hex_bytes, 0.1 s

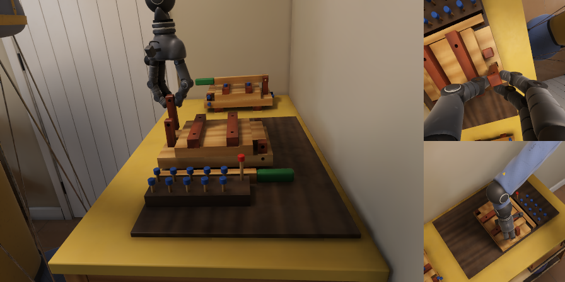R -128 208 794, 0 100 -2, -88 0 47, 9, tips 0 -18 177, 15 19 178, -15 9 175. Base. Camera 394, -3 40 92, 100 8 0

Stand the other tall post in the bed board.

8037FB8427F38077FFFFF800800800800800800800800800800800800
